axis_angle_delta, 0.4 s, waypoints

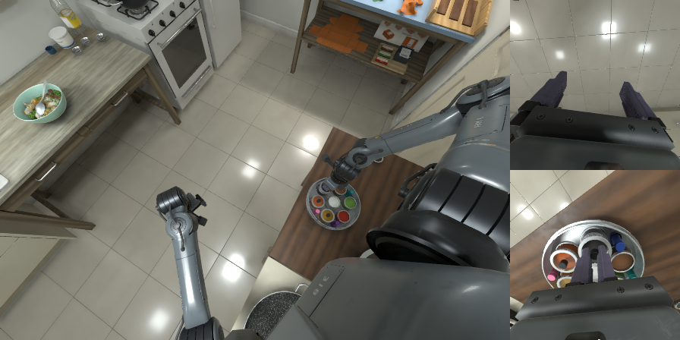R 147 -450 79, 0 0 -100, -10 -100 0, 14. L 462 33 149, 0 0 -100, 0 100 0, 94. Base. Camera 199 -40 940, 25 -26 -93, -72 -69 0

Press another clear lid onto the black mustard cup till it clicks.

right position: 0.1 0.0 -0.7; rotation: -0.53 -0.79 0.32 0.1; gripper: 0.8
left position: 0.0 0.0 0.0
base: 0.0 0.0 0.0
